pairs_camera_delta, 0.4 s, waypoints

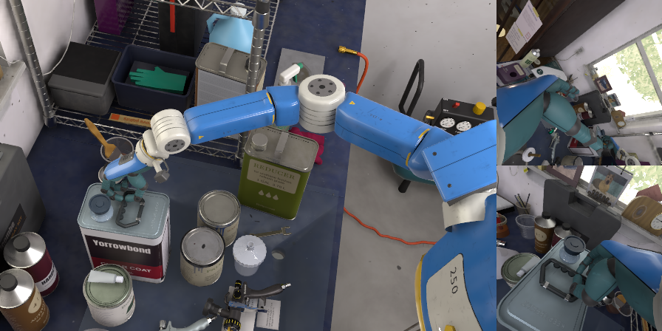R -278 80 1286, -7 79 62, -99 -12 4, 0, tips 18 36 106, 19 54 108, 6 44 69. L 1 408 790, -44 -77 46, 85 -52 -6, 96, tips 15 12 123, 21 -106 124, 4 -106 125. Base. Camera 1380, 10 -56 -82

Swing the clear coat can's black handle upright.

R: position x=+15 y=-10 z=-18 rotation rx=+1.1 ry=-6.7 rz=+4.8 thumb thumb_x=+1 thumb_y=+7 thumb_z=-4 index index_x=+2 index_y=-8 index_z=-5 middle middle_x=+0 middle_y=+0 middle_z=-5 | L: position x=+1 y=+0 z=+0 | base forward=+0 left=+0 turn_left=+0.0
